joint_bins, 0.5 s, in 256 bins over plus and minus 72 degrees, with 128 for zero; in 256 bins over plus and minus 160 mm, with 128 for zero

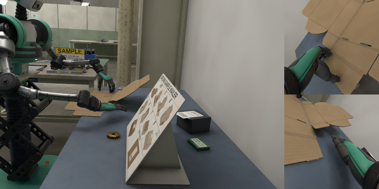R joints 24 38 -14 73 88 -51 -64, 571 -294 785, 25 22 -94, 68 66 33, 28, tips 56 104 74, 26 140 101, 4 153 102, -18 145 97, -40 122 86. L joints 17 45 -22 107 47 -60 -2, 493 225 816, 2 1 -100, -87 49 -1, 84, tips 14 3 124, 21 -95 126, 5 -97 125, -12 -98 122, -28 -97 106. Torso joints 269. Base. Camera 659 -1420 1232, 6 96 -26, 100 -5 6

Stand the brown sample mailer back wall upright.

154 106 116 97 122 124 115 74 128 128 128 128 128 128 128 128 128 128 128 128 128 128 128 128 128 128 128 128 128 128 220 128 128 129 128 128 128 128 128 128 128 128 128 128 128 128 128 128 128 128
